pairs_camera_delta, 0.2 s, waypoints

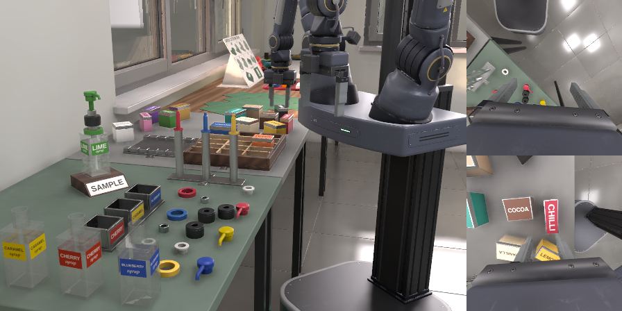R 169 -191 1923, 0 96 29, 95 9 -31, 47. L 195 -110 1162, 0 96 29, 49 26 -84, 110. Base. Camera 495, 0 -96 -29

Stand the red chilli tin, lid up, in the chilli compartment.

R: position x=+26 y=+2 z=+23 rotation rx=+0.3 ry=+0.0 rz=+0.2 | L: position x=+0 y=+0 z=+0 rotation rx=+0.0 ry=+0.0 rz=+0.1 | base forward=+0 left=+0 turn_left=+0.0
